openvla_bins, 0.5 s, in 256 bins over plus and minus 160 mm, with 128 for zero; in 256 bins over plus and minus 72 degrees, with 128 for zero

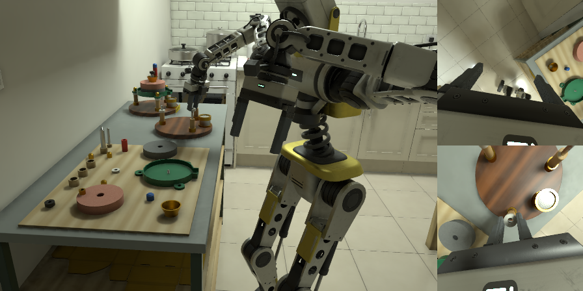R -113 -168 1600, -21 83 51, 65 -27 71, 26. L 74 -14 754, -26 95 17, -61 -30 73, 110. Base. Camera 575, 2 -93 -37

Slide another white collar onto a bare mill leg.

127 138 133 128 128 128 0 128 128 128 128 128 128 255 128 128 128
